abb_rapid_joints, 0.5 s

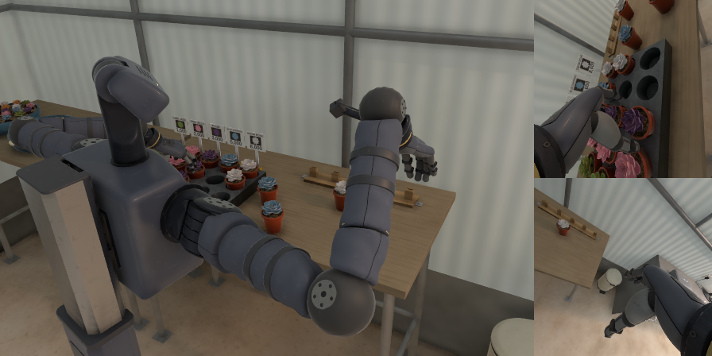R joints 62 100 -18 113 101 -93 20, 364 -450 389, 0 0 -100, 100 0 0, 96, tips 15 -12 123, 21 106 124, 4 106 125, -13 107 122, -28 104 102. L joints 80 100 -91 124 78 -40 -15, 428 413 106, 17 22 -96, -79 62 0, 83, tips 15 2 124, 24 -95 126, 6 -96 125, -10 -41 65, -21 -40 59. Torso joints 648. Base. Camera -381 -840 875, 61 62 -49, 69 -72 -6
T_ROB_R: MoveAbsJ [62.2,99.9,-18.2,113.1,101.1,-93.2,19.7], vmax, fine, tool0;
T_ROB_R: g_MoveTo 96.0;
T_ROB_R: Set_thumb [14.9,-12.1,123.1];
T_ROB_R: Set_index [21.1,105.7,124.2];
T_ROB_R: Set_middle [4.0,106.3,125.3];
T_ROB_R: Set_ring [-12.5,106.7,121.6];
T_ROB_R: Set_little [-28.2,104.4,102.2];
T_ROB_L: MoveAbsJ [80.3,99.6,-91.5,123.7,78.1,-40.4,-15.3], vmax, fine, tool0;
T_ROB_L: g_MoveTo 82.7;
T_ROB_L: Set_thumb [14.7,2.0,124.5];
T_ROB_L: Set_index [23.8,-95.4,125.6];
T_ROB_L: Set_middle [6.4,-95.8,125.4];
T_ROB_L: Set_ring [-9.8,-41.0,64.5];
T_ROB_L: Set_little [-21.5,-39.5,58.8];
Set_torso [647.8];
Set_base [0.0,0.0,0.0];

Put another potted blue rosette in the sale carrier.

T_ROB_R: MoveAbsJ [62.3,100.0,-18.3,113.1,101.2,-93.1,19.7], vmax, fine, tool0;
T_ROB_R: Set_thumb [14.9,-12.0,123.1];
T_ROB_L: MoveAbsJ [82.1,84.2,-84.3,125.5,69.1,-52.8,4.4], vmax, fine, tool0;
T_ROB_L: g_MoveTo 83.3;
T_ROB_L: Set_thumb [14.8,1.9,124.5];
T_ROB_L: Set_index [23.7,-95.6,125.5];
T_ROB_L: Set_middle [6.4,-96.3,125.3];
T_ROB_L: Set_ring [-9.8,-40.0,65.8];
T_ROB_L: Set_little [-21.2,-39.6,58.9];
Set_base [0.1,0.0,0.0];
